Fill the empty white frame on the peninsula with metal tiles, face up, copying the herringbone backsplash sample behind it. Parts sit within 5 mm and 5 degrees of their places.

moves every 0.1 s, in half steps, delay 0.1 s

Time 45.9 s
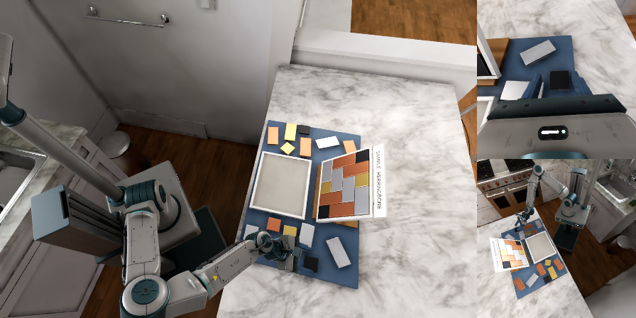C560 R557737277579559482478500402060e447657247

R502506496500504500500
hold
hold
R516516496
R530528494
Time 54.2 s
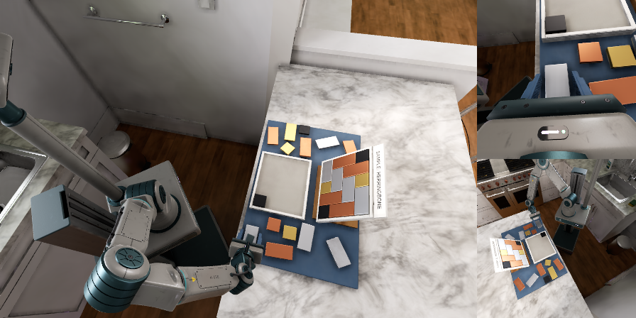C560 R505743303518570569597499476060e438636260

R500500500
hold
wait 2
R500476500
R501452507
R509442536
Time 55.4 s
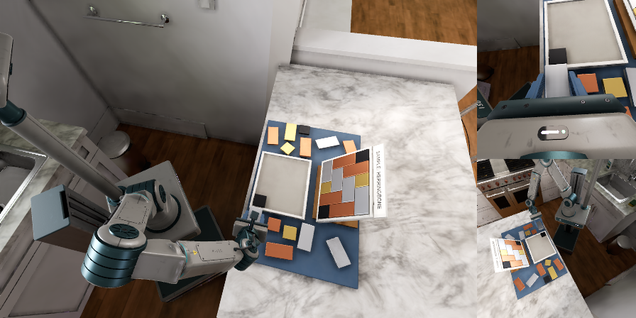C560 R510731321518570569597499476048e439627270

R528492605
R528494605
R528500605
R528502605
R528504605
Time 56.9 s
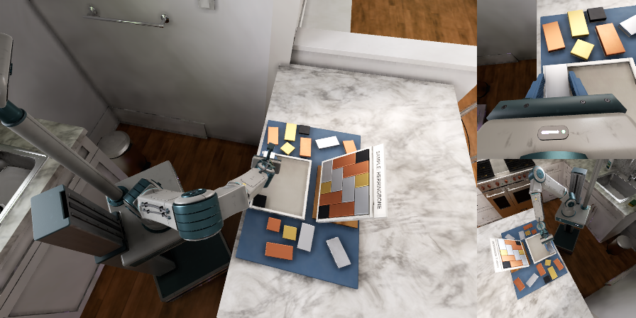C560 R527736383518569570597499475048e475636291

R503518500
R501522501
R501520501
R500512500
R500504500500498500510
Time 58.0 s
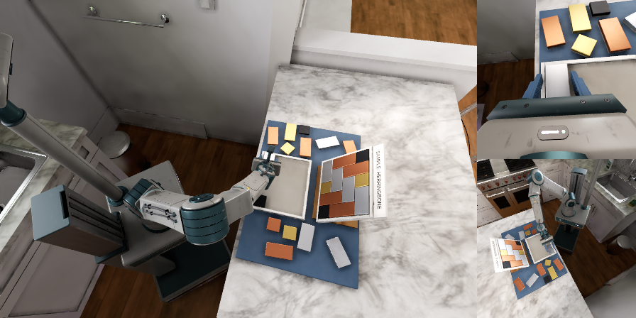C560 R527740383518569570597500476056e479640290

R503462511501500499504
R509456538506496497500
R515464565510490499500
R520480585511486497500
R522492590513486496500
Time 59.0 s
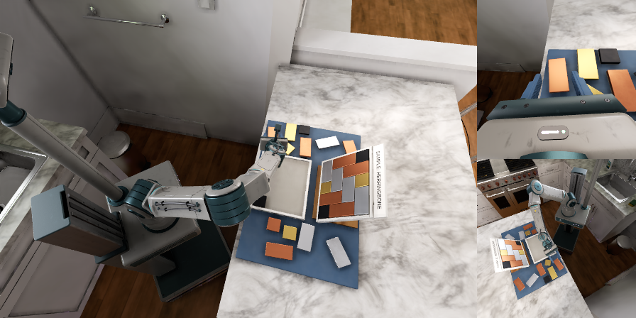C560 R533736413508558581600500491060e493652303

R501508504
hold
hold
R504514516
R505528528
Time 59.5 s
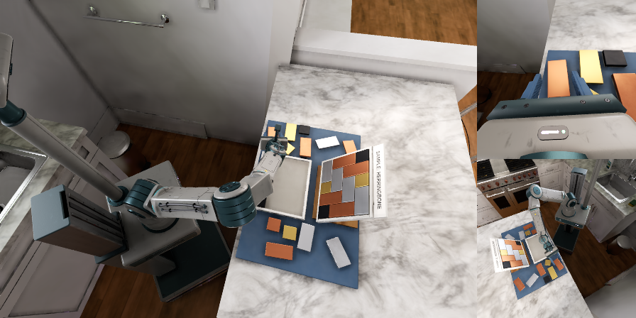C560 R534738414508557582600499491060e494654303

R504528527
R503516511
R500506500
hold
hold
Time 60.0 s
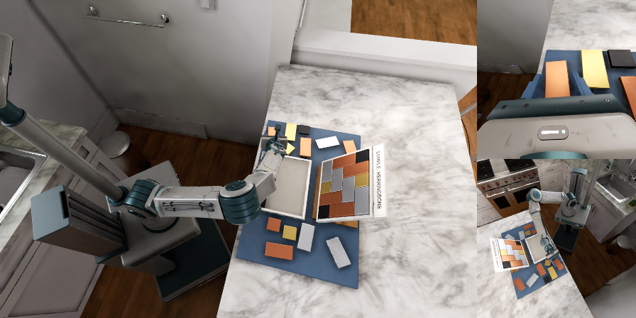C560 R534743418508557582600499491060e498659306

R500500500500500500477
hold
hold
hold
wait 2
R500474500
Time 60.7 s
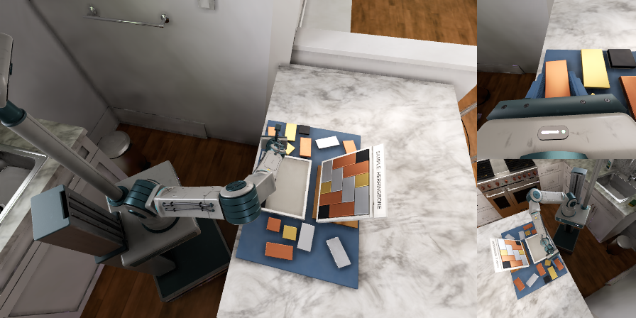C560 R535743418508557582600499491048e498659306

R501452499500502500500
R502444490500514500500
R505456479500528500500
R509470472500536500500
R509480469500538500500
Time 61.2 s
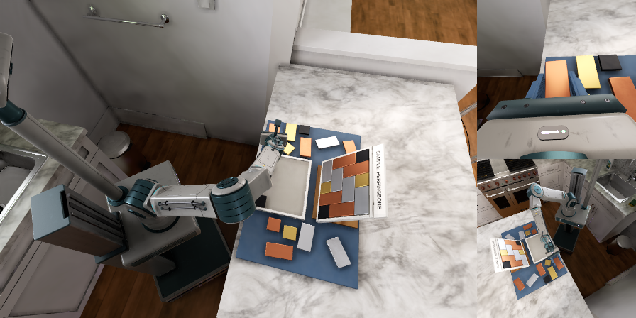C560 R535733416518557580598500478048e492651301

R511488471500538500500
R509490469500538500500
R509490469500538500500
R509492469500540500500
R511494471500540500500
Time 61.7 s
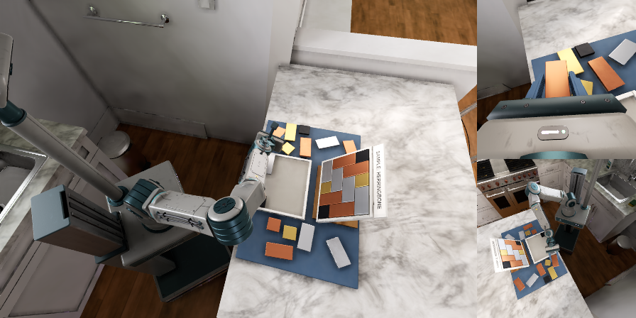C560 R538730408544557569584500446048e492657291

R511496471500538500500
R509496472500538500500
R509498469501540499500
R509498469500540497500
R509500469499538499500
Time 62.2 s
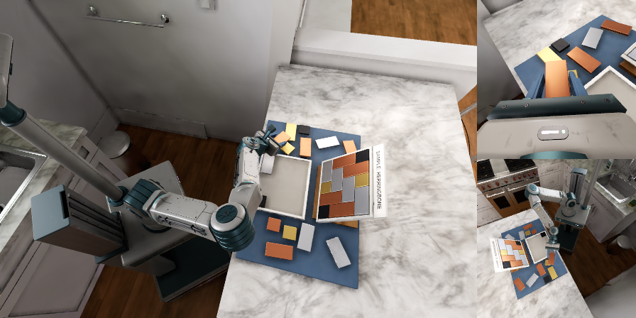C560 R541729400565557550561500420048e494660291

R509500469500538500500
R508500471500538500500e511500526
R508502468500540500500e512502530
R508502471500540500500e512500533
R509504469499538501500e512500536
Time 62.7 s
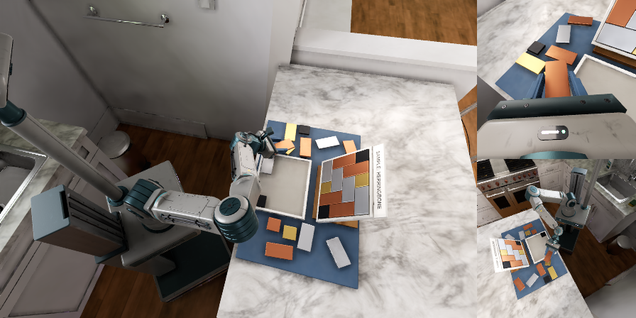C560 R543729392579557525530500405048e496660298

R509504469499538501500e512502536
R509506469500538500500
R508510471500540500500
R506512469499540499500
R506514469499538499500
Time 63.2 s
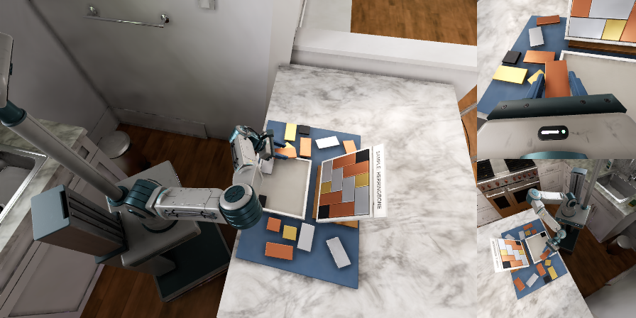C560 R545731384582557497496500400048e499661307

R506518475500530500500
R506522480500522500500
R503516489500512500500
R500506497
hold
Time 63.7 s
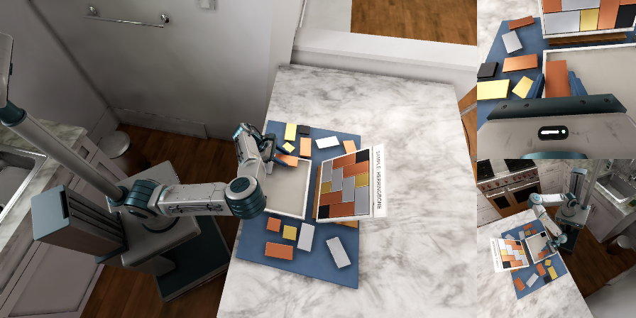C560 R546735379580557480476500403048e501664311

R500500500500500500500
hold
R501504501
R501508504
R501512504501500499500
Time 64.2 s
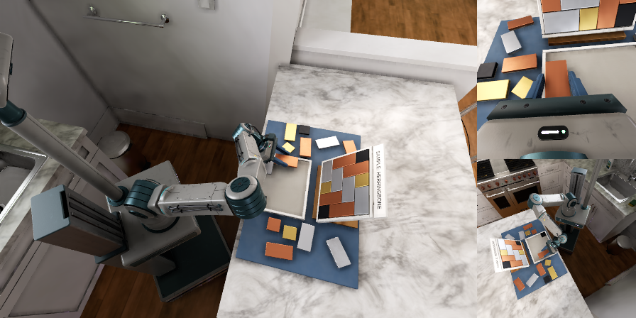C560 R546736379580557480476500403048e501664311

R501514501e507516502
R499516499e507518502
R500514500
R500508500
R500502500500502500510
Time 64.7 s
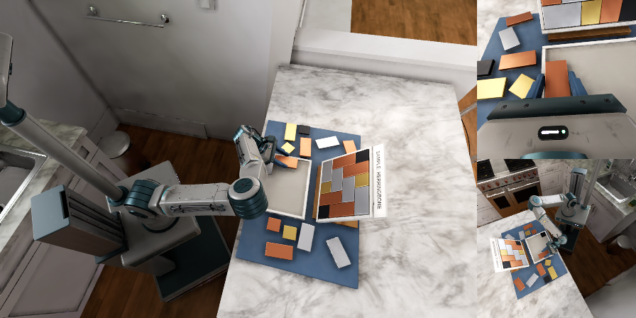C560 R547740380580557480476501403048e503668312

R499500499500502500508
R500500500
hold
hold
hold
R501478504
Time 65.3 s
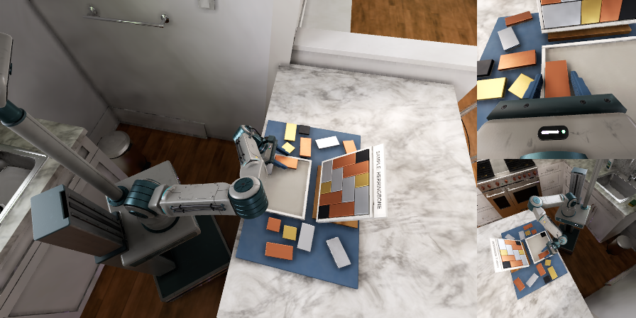C560 R547740380580557480475501403056e503668312

R505454514500498500504
R520446544499498499500
R536456576
R550472599499498499500e512516580
R551484603500498497500
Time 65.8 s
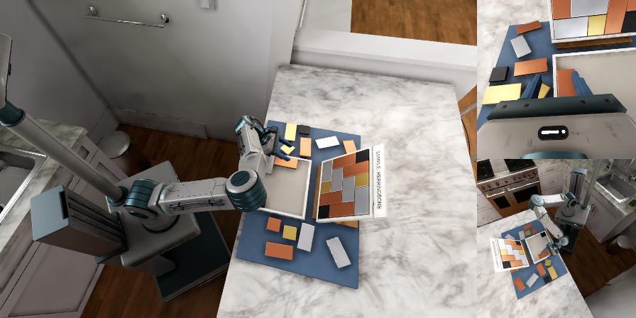C560 R552730391580556480475500403060e503665323

R550498602
R550506605500498497500
R548518603
R547528596500498497500e499556592
R535540574500496497500e502566569
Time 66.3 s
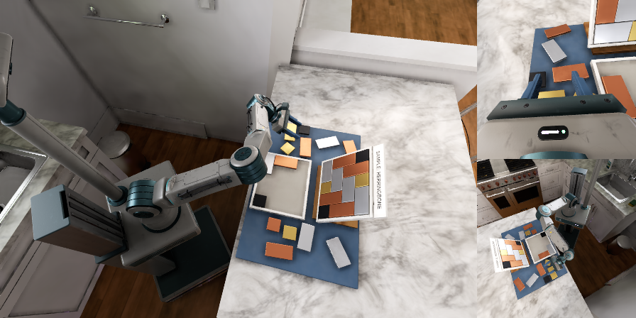C560 R563730414581555480476500403060e504672342

R523542550e509582536
R512528522e510564510
Re506532500
hold
R499500499
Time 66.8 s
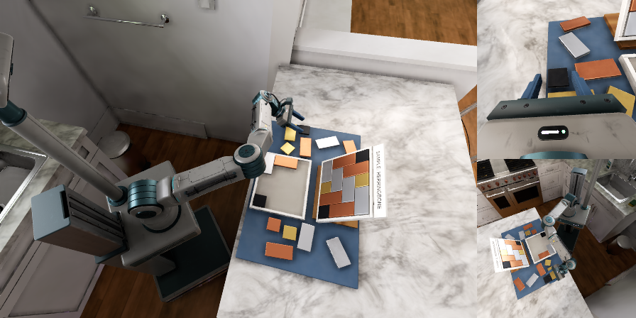C560 R569737425582554481478500403060e505687352

hold
hold
R514514495
R529528489
R527530491
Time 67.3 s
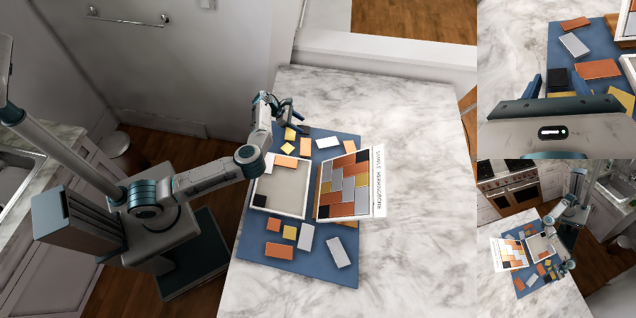C560 R569738425582554482478500402060e505688351

R513516496
R501506501
hold
hold
R500500500500502500477
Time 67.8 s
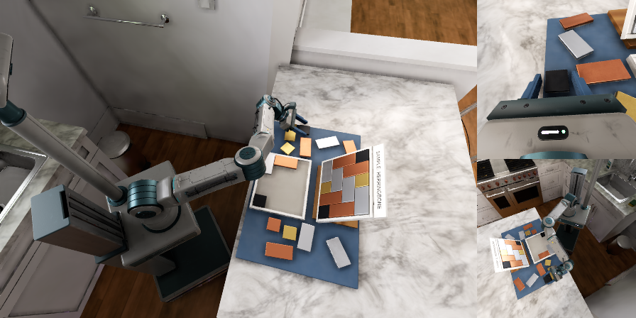C560 R573743424582554482478500402060e505690351

hold
hold
hold
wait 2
R500474500
R499450493e496458490
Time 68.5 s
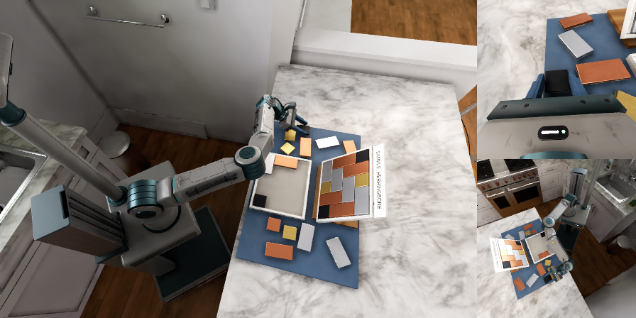C560 R573742424582554481477500403048e505689352

R494436462e495422466
R486442425e499418432
R483458398500502500500
R480478389
R480490386
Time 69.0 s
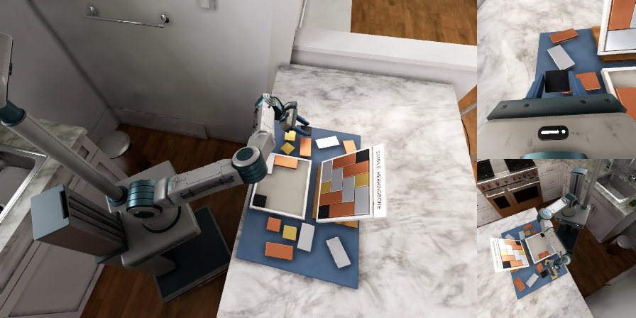C560 R570729409582554481477501403048e505673334

R479498385500502500500
R479508385500504500500
R480518392e488490406
R485528415
R492534442
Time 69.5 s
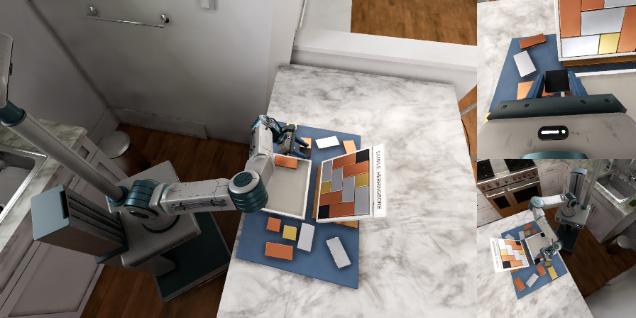C560 R566731380582554480475501403048e503667310

R496524473
hold
R499500499
hold
hold
R500504500
